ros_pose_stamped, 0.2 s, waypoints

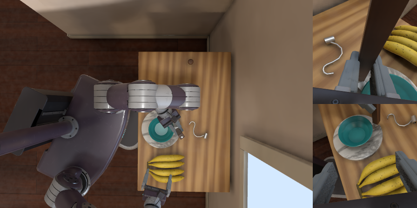R 367 -52 1032, -14 67 -73, 98 19 -2, 94. L 367 162 932, 73 -42 -53, -50 -87 0, 21. Base. Camera 245 255 2172, -2 -2 -100, 90 43 -3
right_pose: {position: {x: 0.3669, y: -0.0515, z: 1.0322}, orientation: {x: -0.595, y: -0.716, z: -0.227, w: 0.287}}
right_gripper: {position: 0.0940}
left_pose: {position: {x: 0.3674, y: 0.1622, z: 0.9319}, orientation: {x: 0.846, y: -0.224, z: 0.467, w: 0.126}}
left_gripper: {position: 0.0213}
base: {forward: 0.0000, left: 0.0000, turn_left: 0.000}

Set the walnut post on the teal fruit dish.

right_pose: {position: {x: 0.3667, y: -0.0516, z: 1.0323}, orientation: {x: -0.595, y: -0.716, z: -0.227, w: 0.287}}
left_pose: {position: {x: 0.3635, y: 0.1613, z: 0.9291}, orientation: {x: 0.848, y: -0.226, z: 0.464, w: 0.124}}
left_gripper: {position: 0.0000}
base: {forward: 0.0001, left: 0.0001, turn_left: 0.000}
